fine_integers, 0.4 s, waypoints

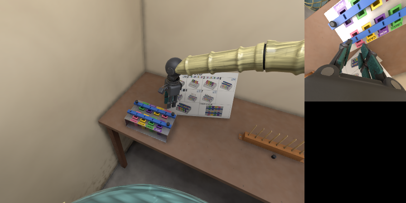R 701 150 190, 1 1 -100, 76 65 1, 28. Base. Camera 126 30 778, 66 26 -71, 37 -93 0
70139,14993,19037,13135,28533,186,2761,0,0,0

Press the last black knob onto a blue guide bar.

70010,166,18555,15839,27155,113,3062,2,1,0
